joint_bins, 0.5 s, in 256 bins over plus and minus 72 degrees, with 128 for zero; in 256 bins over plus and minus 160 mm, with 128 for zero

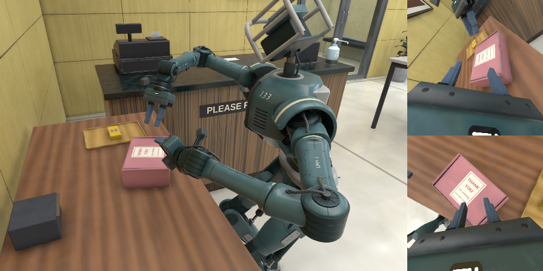R joints 107 40 -97 104 -82 60 11, 505 -66 164, 31 42 -85, 81 -59 0, 38. L joints 69 76 -73 122 -47 23 -115, 453 145 169, 43 -86 -26, -50 1 -86, 60. Torso joints 283. Base. Camera 417 917 615, -10 -88 -46, -99 10 2

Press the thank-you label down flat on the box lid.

130 135 132 121 137 137 114 138 128 128 128 128 128 128 128 140 128 128 128 128
